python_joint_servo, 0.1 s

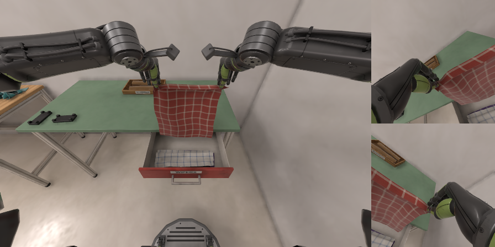R joints 122 40 -103 107 67 -70 73, 558 -140 1187, 25 1 -97, 97 -1 25, 0, tips 15 36 125, 22 50 125, 4 49 126, -13 47 121, -28 49 110. L joints 118 37 -98 105 65 -74 73, 559 115 1186, 25 0 -97, -97 0 -25, 0, tips 16 -40 125, 23 -52 126, 4 -48 125, -13 -47 122, -28 -49 109. Torso joints 447. Base. Head 0 45. Camera 105 0 1418, 70 0 -71, 0 -100 0
right.servo_j([2.134, 0.702, -1.805, 1.861, 1.167, -1.228, 1.275])
right.gripper.move(0.000)
right.move_thumb(0.015, 0.036, 0.125)
right.move_index(0.022, 0.050, 0.125)
right.move_middle(0.004, 0.049, 0.126)
right.move_ring(-0.013, 0.047, 0.121)
right.move_little(-0.028, 0.049, 0.110)
left.servo_j([2.059, 0.641, -1.712, 1.832, 1.140, -1.296, 1.280])
left.gripper.move(0.000)
left.move_thumb(0.016, -0.040, 0.125)
left.move_index(0.023, -0.052, 0.126)
left.move_middle(0.004, -0.048, 0.125)
left.move_ring(-0.013, -0.047, 0.122)
left.move_little(-0.028, -0.049, 0.109)
torso.move(0.447)
base.move(0.000, 0.000, 0.000)
head.move(-0.001, 0.786)

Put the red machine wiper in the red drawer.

right.servo_j([2.101, 0.703, -1.848, 1.896, 1.112, -1.198, 1.335])
right.move_thumb(0.019, 0.068, 0.110)
right.move_index(0.019, 0.033, 0.117)
right.move_middle(0.005, 0.040, 0.121)
left.servo_j([2.026, 0.650, -1.757, 1.870, 1.090, -1.263, 1.332])
left.move_thumb(0.019, -0.072, 0.109)
left.move_index(0.019, -0.033, 0.117)
left.move_middle(0.005, -0.041, 0.120)
left.move_little(-0.027, -0.050, 0.109)
